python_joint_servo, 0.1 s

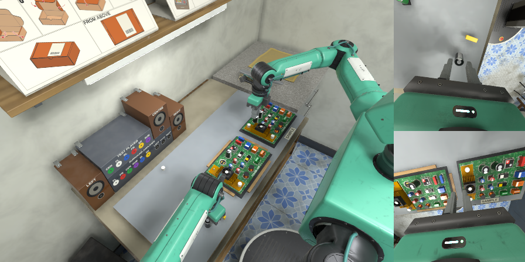R joints 97 59 -92 122 -85 91 63, 483 -261 168, 0 0 -100, 0 -100 0, 15. L joints 90 56 -100 135 -98 82 -14, 396 211 76, 0 0 -100, -100 8 0, 34. Torso joints 641. Base. Camera 199 467 867, 45 -52 -73, -78 -62 -4
right.servo_j([1.686, 1.025, -1.602, 2.123, -1.485, 1.593, 1.099])
right.gripper.move(0.015)
left.servo_j([1.564, 0.973, -1.753, 2.364, -1.707, 1.438, -0.251])
left.gripper.move(0.034)
torso.move(0.641)
base.move(0.000, 0.000, 0.000)

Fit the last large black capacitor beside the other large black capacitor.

left.servo_j([1.526, 0.970, -1.774, 2.353, -1.757, 1.416, -0.261])
left.gripper.move(0.039)
